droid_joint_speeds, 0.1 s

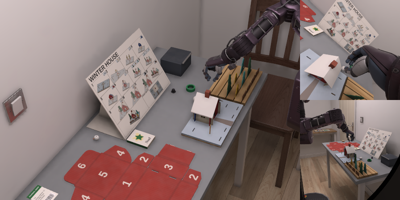R joints 110 27 -108 119 60 -65 86, 479 18 194, 5 2 -100, 95 30 5, 10, tips 13 29 103, 20 51 105, 5 52 104, -8 34 55, -18 33 50. Torso joints 631. Base. Camera -381 1155 1242, 57 -53 -63, -71 -71 -5

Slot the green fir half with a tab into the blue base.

[0.00, 0.70, -0.11, 0.14, -0.01, 0.23, -0.54, 1.00, 0.012, 0.119, -0.042, -0.002, -0.062, -0.017, -0.003, -0.057, -0.020, 0.000, 0.000, -0.014, 0.000, 0.002, -0.023, -0.001, 0.000, 0.000, 0.00]
